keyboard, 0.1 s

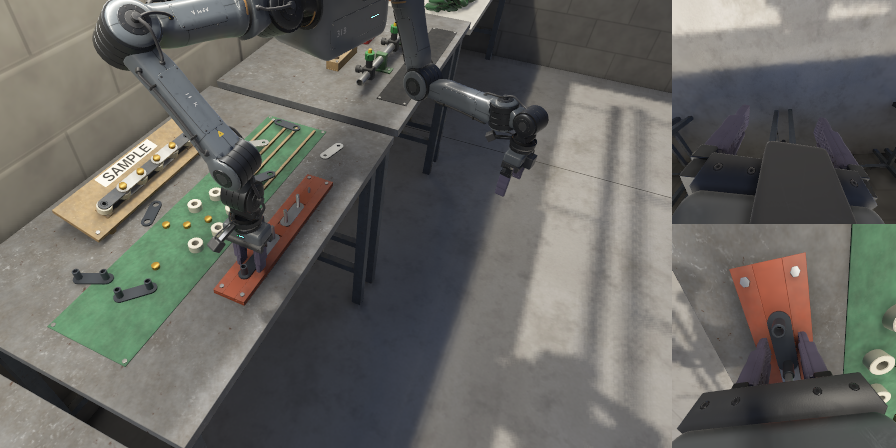R -179 848 720, -2 100 0, -90 -2 43, 40. L 522 903 1080, 0 100 0, -65 0 -76, 94. Base. Camera 1726, 1 71 71, 100 -2 0

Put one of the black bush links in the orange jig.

R> a2 r13
